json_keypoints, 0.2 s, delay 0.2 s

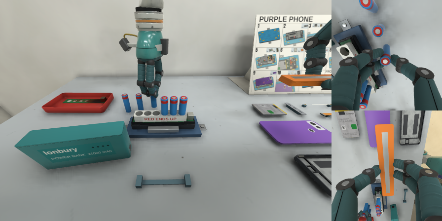R 367 -263 170, -1 1 -100, -100 -2 1, 18, tips 0 -18 145, 12 18 146, -12 18 146. L 491 35 80, -1 1 -100, 93 -36 -2, 9, tips 0 14 145, 12 -14 147, -12 -11 146. Base. Head 0 38. Camera 191 0 237, 79 0 -62, 0 -100 0
{"right": {"points": [368.1, -263.9, 290.4, 386.3, -262.7, 170.3, 347.9, -263.2, 170.6], "thumb": [0.0, -17.9, 145.2], "index": [11.5, 17.6, 145.6], "middle": [-11.5, 17.6, 145.6]}, "left": {"points": [492.4, 34.4, 199.5, 504.2, 30.2, 79.3, 477.4, 40.6, 79.8], "thumb": [0.0, 13.6, 145.5], "index": [11.5, -13.6, 146.8], "middle": [-11.5, -10.8, 145.9]}, "base": [0.0, 0.0, 0.000], "head": [-0.002, 0.664]}

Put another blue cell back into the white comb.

{"right": {"points": [367.8, -264.0, 290.6, 378.8, -262.8, 170.5, 355.0, -263.2, 170.7], "thumb": [0.0, 12.7, 128.4], "index": [11.5, -5.5, 135.5], "middle": [-11.5, -5.7, 135.4]}, "left": {"points": [443.9, 23.5, 243.8, 451.4, 21.0, 123.7, 432.8, 28.3, 124.0], "thumb": [0.0, 8.2, 143.0], "index": [11.5, -7.2, 144.7], "middle": [-11.5, -8.7, 144.8]}, "base": [-0.2, 0.0, 0.000]}
